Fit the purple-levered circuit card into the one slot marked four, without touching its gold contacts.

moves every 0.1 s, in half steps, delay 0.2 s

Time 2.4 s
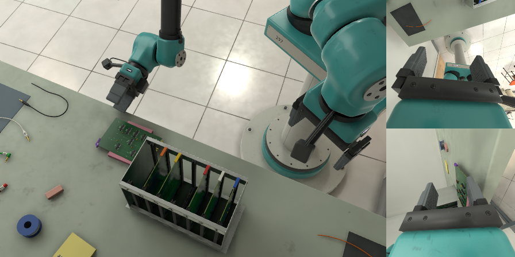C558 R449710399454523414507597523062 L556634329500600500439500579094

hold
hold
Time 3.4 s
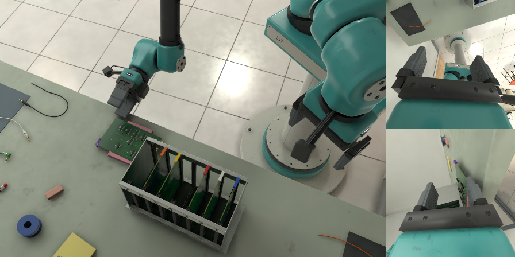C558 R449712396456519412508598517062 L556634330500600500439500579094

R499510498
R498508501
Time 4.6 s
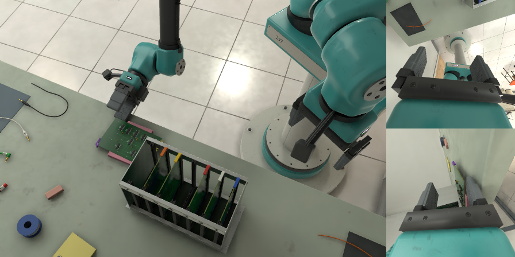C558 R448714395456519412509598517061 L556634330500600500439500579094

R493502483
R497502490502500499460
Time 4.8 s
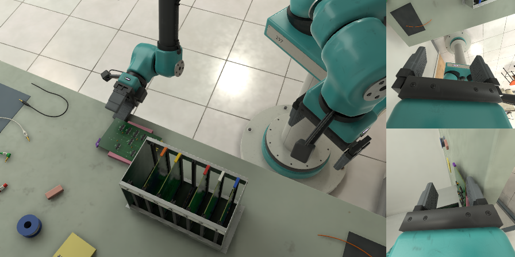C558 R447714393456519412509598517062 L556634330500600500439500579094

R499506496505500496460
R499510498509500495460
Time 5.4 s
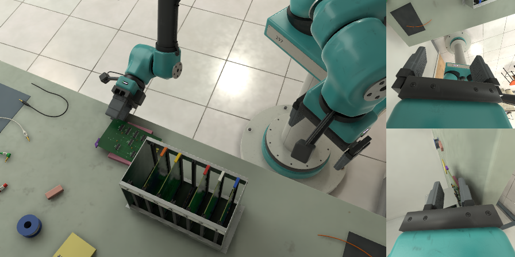C558 R447716392457528414513596525029 L556634329500600500439500579094

R498502501
R500500500
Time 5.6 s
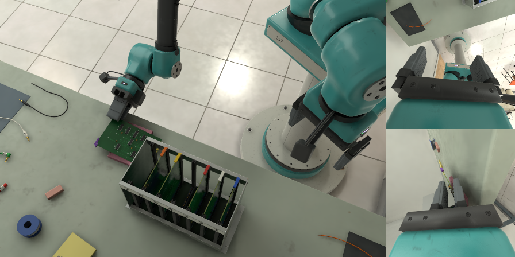C558 R447717392457532415514595528013 L556634330500600500439500579094

hold
R500500500500500500487
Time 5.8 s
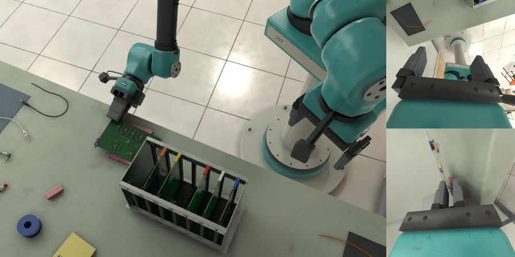C558 R447717392458533416515594529013 L556634330500600500439500579094

hold
hold
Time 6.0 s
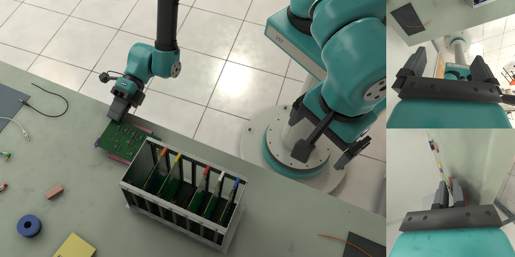C558 R447717392458533416515594529013 L556634329500600500439500579094

hold
hold
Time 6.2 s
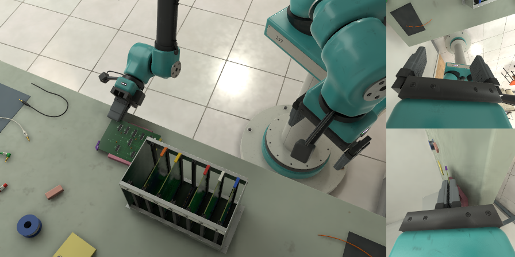C558 R447717392458533416515594529002 L556634329500600500439500579094

hold
R500496500500500500500
R499488502497500503500
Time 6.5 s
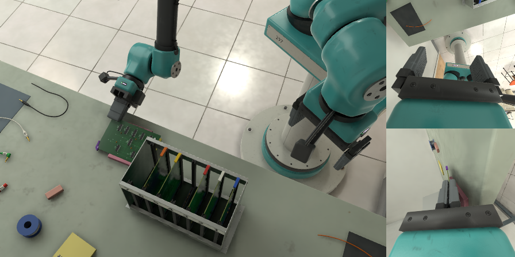C558 R447716392457532415515595529002 L556634329500600500439500579094

R495476504491500505500
R492464502487500506500
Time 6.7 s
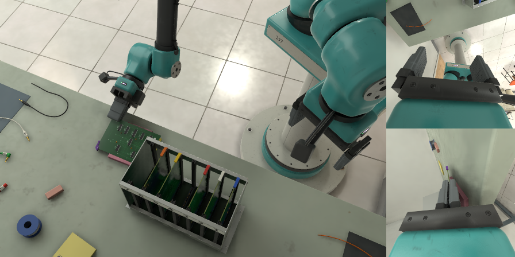C558 R447716392457532415515595528001 L556634329500600500439500579094

R490458503488500508500
R492462502493500504500
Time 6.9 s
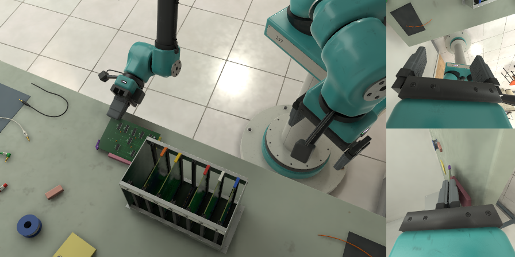C558 R446714392457528414513596525001 L556634329500600500439500579094

R494474502496500501500
hold
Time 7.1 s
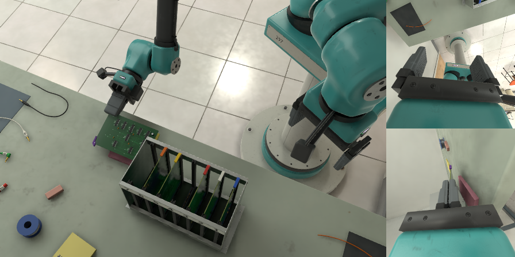C558 R445709393456523413511597520001 L556634329500600500439500579094

hold
hold
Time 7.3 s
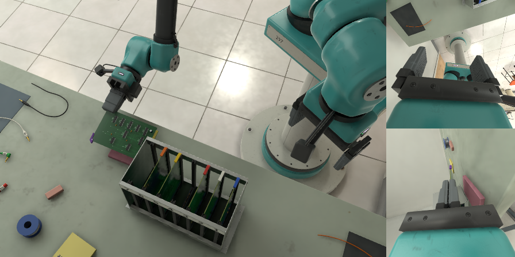C558 R445706393456522413510598519001 L556634329500600500439500579094

R482480518492490515500 L484498511500512500460
R466460533486478531500 L465496524501524498460
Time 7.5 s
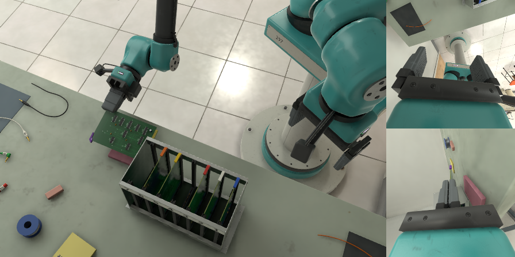C558 R445706393456522413510598519001 L556634329500600500439500579094

R469444538480468541500 L448494536501532498460
R489432526478462546500 L443492539501538498460
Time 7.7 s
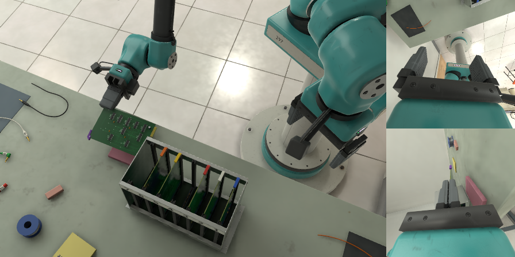C558 R442703395459515410502599516001 L554634331500600500444500583087

R511426516475460551500 L434492546501540498460
R535424498475460553500 L435494543501538496465
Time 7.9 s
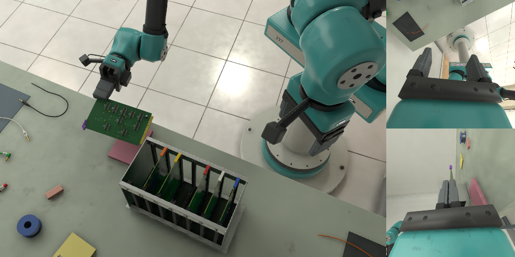C558 R439697398470503405484598508001 L548633335502600501455500589069

R556420484475458553500 L433494544501538498500
R570420474475458551500 L434494546503538497500
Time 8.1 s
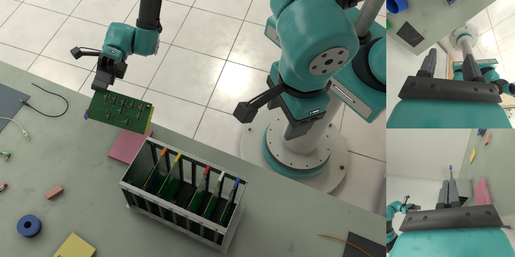C558 R441689399485490402465594496001 L541632340503600501469500595051

R585422463475460551500 L434496546503538497500
R597422454475460553500 L433500544501538498500
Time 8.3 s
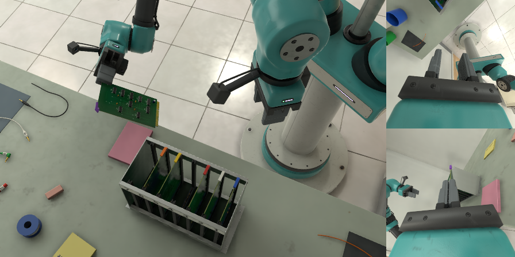C558 R448680397502480402450585482001 L534631345504600501483500599033

R604426448475460551500 L437502543501538498500
R610430442475458551500 L434506546503540497500
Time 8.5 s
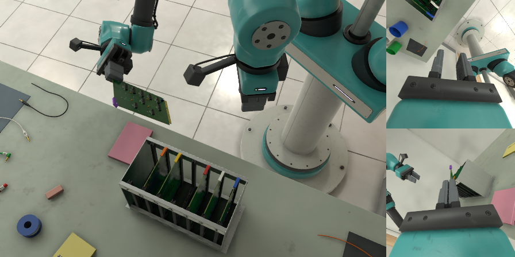C558 R457672393521474406439572467001 L527631350506600501497499600030

R610438442475458551500 L439510542503540497500
R606444441477460550500 L444512539503542497500
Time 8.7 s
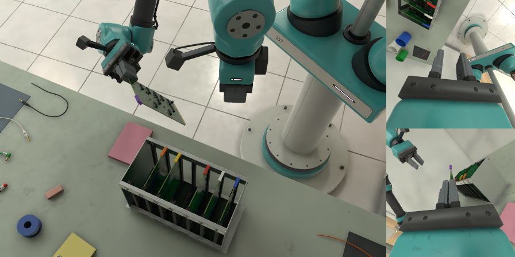C558 R469664387540472413433556451001 L520631355507600501512498599030

R593454447478464546500 L453518532503542497500
R582464452479466543500 L458524529503540497500
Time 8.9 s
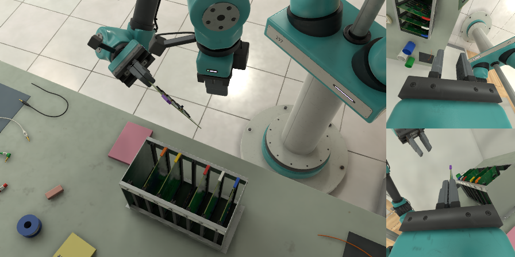C558 R480658381558474423432538437001 L513632359509600501527497596030

R559478465485474533500 L469528521501534498500
R537486477490482522500 L480532516501528498500
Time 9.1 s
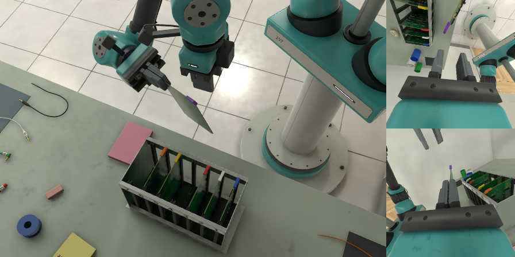C558 R490653375571479433436521426001 L508634362510599501542495591030

R518492489493490512500 L489532512502516499500
L495530505
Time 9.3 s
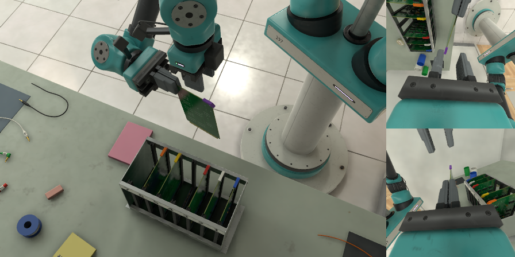C558 R495651372579485440441510420001 L505638365511599500553494585030

L499518502500500500500
L500506500
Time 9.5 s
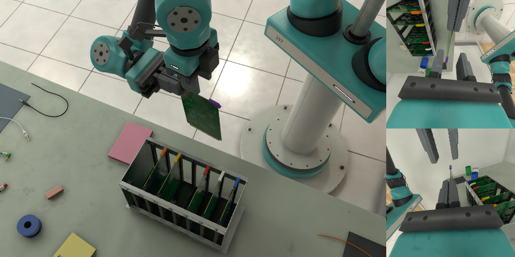C558 R497650371581486443443506418001 L504641366512599500557493582030

hold
hold
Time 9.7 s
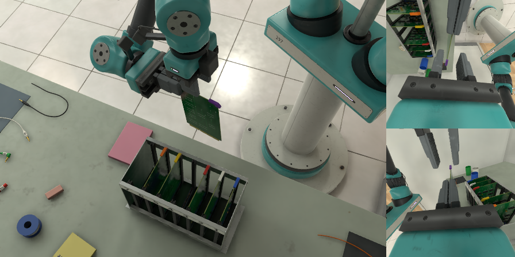C558 R497650371581486443443506418001 L504643366512599500557493582030

L496522499
L493542498
L498546499
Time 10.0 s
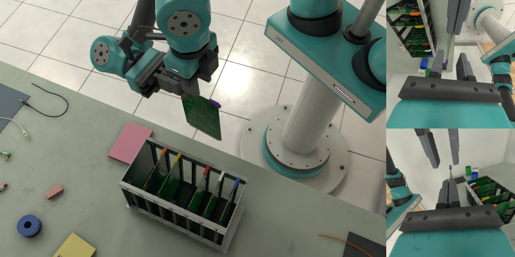C558 R497650371581486443443507418001 L504643366512599500557493582030

L502536499499500502492
L502528499
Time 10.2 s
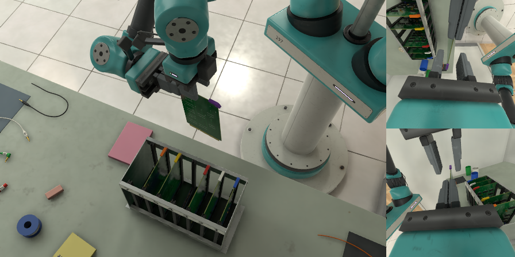C558 R497650371581486443443507418001 L503647366512599500556493582030

L502518499500500500500
hold
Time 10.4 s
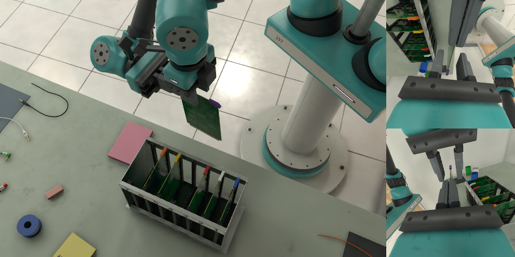C558 R497650371581486443443507418001 L504651366511599500557494582026

hold
L500500500500500500478
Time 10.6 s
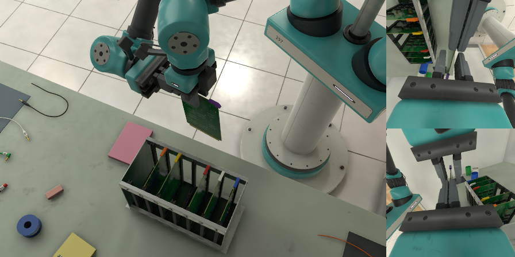C558 R497650371581486443443507418001 L504653365511599500557494582022

hold
hold
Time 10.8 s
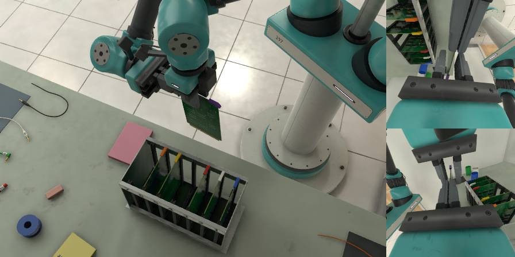C558 R497650371581486443443507418001 L504654365511599500557493582022

hold
L500500500
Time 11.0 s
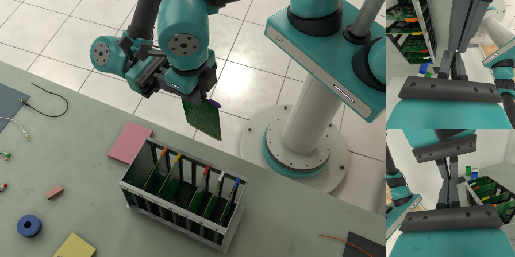C558 R497650371581486443443507418001 L504654365511599500557493582004

hold
hold
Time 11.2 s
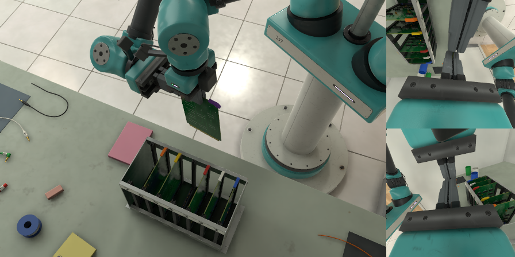C558 R497650371581486443443507418001 L504654366511599500557493582001

R502500499502500499525
hold
hold
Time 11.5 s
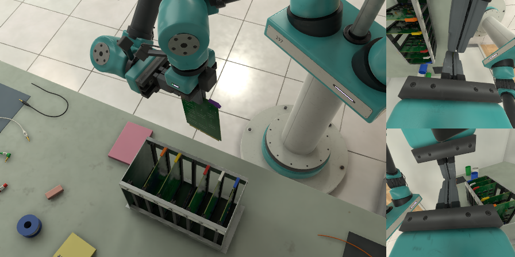C558 R497650371581486443443507418001 L504654366511599500557493582001

hold
hold
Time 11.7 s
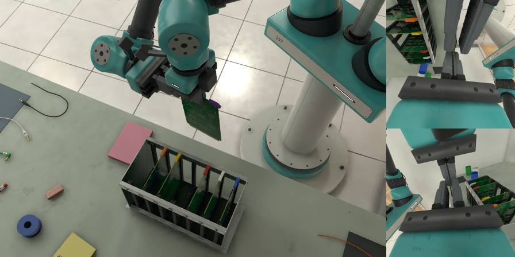C558 R497650371581487443443507418016 L504654366511599500557493582001

hold
R493500506
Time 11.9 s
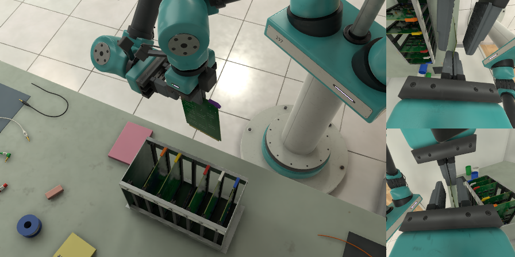C558 R497650371581487443443507418026 L504654366511599500557493582001

R483502513
R472504525 L499484498498490501500
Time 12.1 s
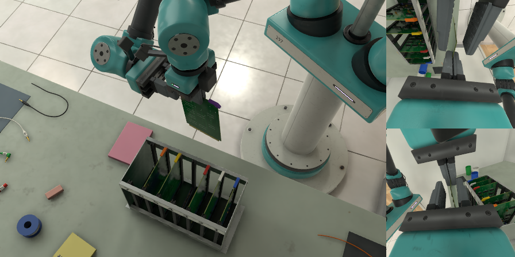C558 R497650371581487443443507418026 L504654366511599500557493582001

R461506538 L499456496499472502500
R452504551 L497436490497454505500
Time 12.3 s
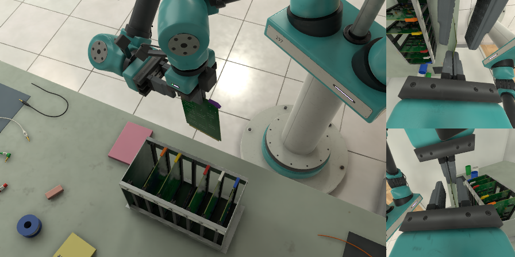C558 R494651373581487443443507418026 L504654366511599500556494583001

R450504560 L496430480497440505500
R452502566 L496438470497434505500
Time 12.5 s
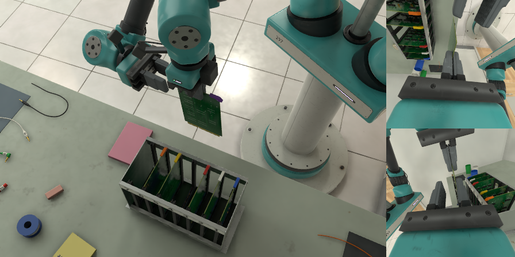C558 R490651378581487443443507418026 L504648365510600501544495590001

R453502569 L495450460495432505500
R453502569 L493468452495432505500
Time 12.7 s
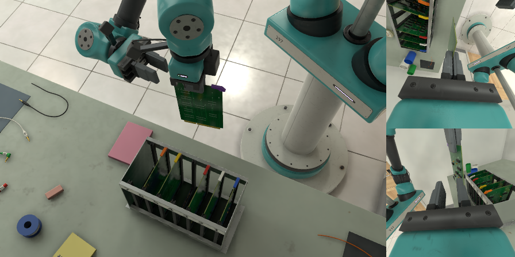C558 R484652385581487443443507418026 L503640362508600501522497598001

R454502571 L491480446495432505500
R460502565 L490494443495434505500
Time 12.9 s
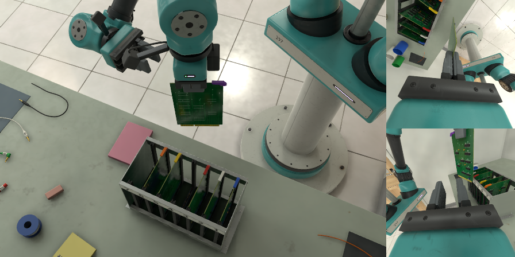C558 R479652392581487443443507418026 L503635358505600501496499600001

R466500557 L489502441495432505500
R478500540 L491510440497432505500
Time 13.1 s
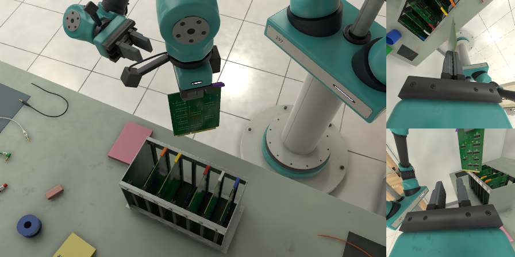C558 R475652400581487442443507418026 L502634352503600501471500596001

L492516442497432505500
L492522448495436505500
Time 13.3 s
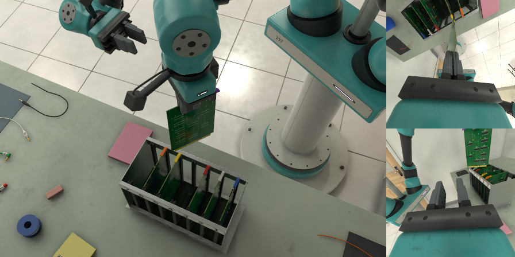C558 R471652405581487442443507418026 L500634345501600500448501585001

R500500500 L494522456495440505500
L495522466497452503500
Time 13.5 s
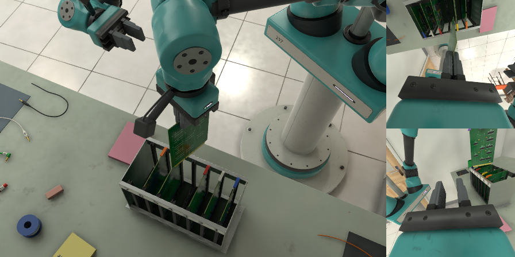C558 R471652407581487443443507418026 L499636339499600499428501569001

L497522474499468502500
L497514482499482502500
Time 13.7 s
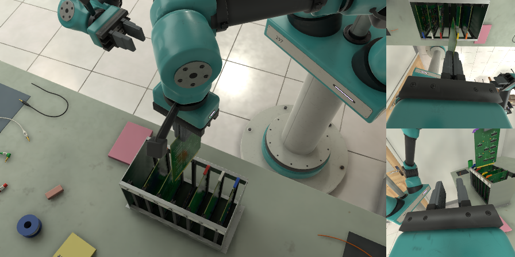C558 R471652407581487443443507418026 L499639335498600497415500552001

L500504492
hold
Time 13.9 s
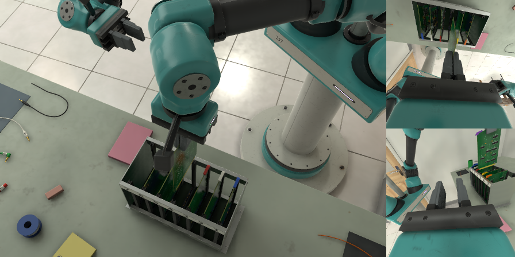C558 R471652407581487443443507418026 L498641332498600496410500544001

hold
hold
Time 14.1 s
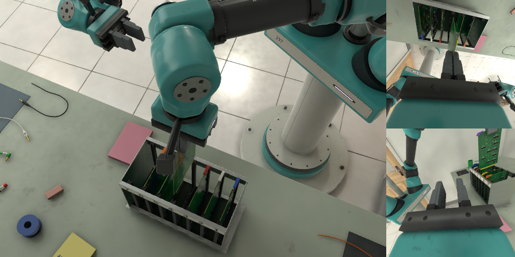C558 R471652407581487443443507418026 L498641332498600496409500542001

L499502498
L498506499498500501500
L497510497
L499510498
